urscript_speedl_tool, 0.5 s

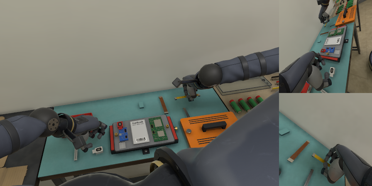R 161 575 631, -1 100 6, -17 -6 98, 0, tips 18 36 105, 19 54 107, 7 43 67, -10 41 60, -22 40 55. L -185 560 411, 0 100 1, -60 1 -80, 14, tips 18 -27 106, 18 -68 108, 6 -43 74, -10 -40 66, -22 -38 59. Base. Camera 608, -4 65 76, 100 6 0

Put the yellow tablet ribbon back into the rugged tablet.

speedl(in_tool([0.173, -0.104, -0.027, 0.03, 0.00, 0.00]), a=5) # right
rq_move(254) # right
set_thumb([-0.002, 0.000, 0.000]) # right
set_index([0.000, 0.000, 0.000]) # right
set_middle([0.000, 0.000, 0.000]) # right
set_ring([0.000, 0.000, 0.000]) # right
set_little([0.000, 0.000, 0.000]) # right
speedl(in_tool([0.000, 0.000, 0.000, 0.00, 0.00, 0.00]), a=5) # left
rq_move(219) # left
set_thumb([0.000, 0.000, 0.000]) # left
set_index([0.000, 0.000, 0.000]) # left
set_middle([0.000, 0.000, 0.000]) # left
set_ring([0.000, 0.000, 0.000]) # left
set_little([0.000, 0.000, 0.000]) # left
set_base([0.000, 0.000, 0.000])
